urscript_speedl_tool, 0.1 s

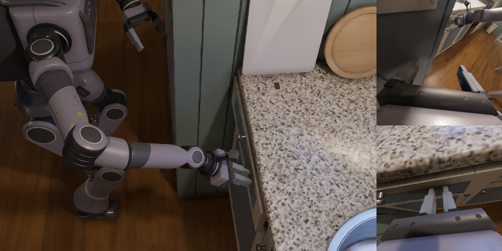R 174 1106 635, 78 62 7, 8 0 -100, 21. L -111 988 1077, 52 51 -69, -74 -14 -66, 94. Camera 1935, 1 80 60, 100 -1 0

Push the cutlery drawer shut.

speedl(in_tool([0.038, -0.004, 0.053, 0.00, 0.00, 0.00]), a=5) # right
rq_move(198) # right
speedl(in_tool([0.000, 0.000, 0.000, 0.00, 0.00, 0.00]), a=5) # left
rq_move(0) # left
